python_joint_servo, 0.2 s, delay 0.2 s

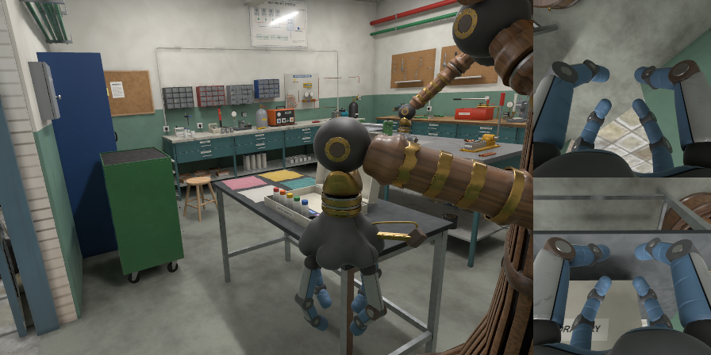R joints 88 100 -134 102 106 -41 -111, 441 -637 184, 7 16 -98, -34 93 13, 55, tips 0 -37 178, 38 0 179, 0 38 178, -38 0 179. L joints -41 -51 81 128 53 -107 -39, 231 622 230, 0 0 -100, -90 44 0, 56, tips 0 37 179, 38 0 179, 0 -38 179, -38 0 179. Torso joints 523. Base. Camera 52 1057 590, 57 -78 -26, -82 -58 -5
right.servo_j([1.541, 1.749, -2.337, 1.782, 1.847, -0.709, -1.929])
right.gripper.move(0.055)
right.move_thumb(0.000, -0.037, 0.178)
right.move_index(0.038, 0.000, 0.179)
right.move_middle(0.000, 0.038, 0.178)
right.move_ring(-0.038, 0.000, 0.179)
left.servo_j([-0.711, -0.888, 1.414, 2.237, 0.928, -1.869, -0.689])
left.gripper.move(0.056)
left.move_thumb(0.000, 0.037, 0.179)
left.move_index(0.038, 0.000, 0.179)
left.move_middle(0.000, -0.038, 0.179)
left.move_ring(-0.038, 0.000, 0.179)
torso.move(0.523)
base.move(0.000, 0.000, 0.000)

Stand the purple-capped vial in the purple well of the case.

right.servo_j([1.439, 1.636, -2.221, 1.526, 1.891, -0.858, -2.011])
left.servo_j([-0.712, -0.888, 1.417, 2.238, 0.930, -1.871, -0.688])
left.move_thumb(0.000, 0.038, 0.179)
left.move_index(0.039, 0.000, 0.179)
left.move_middle(0.000, -0.037, 0.178)
torso.move(0.522)
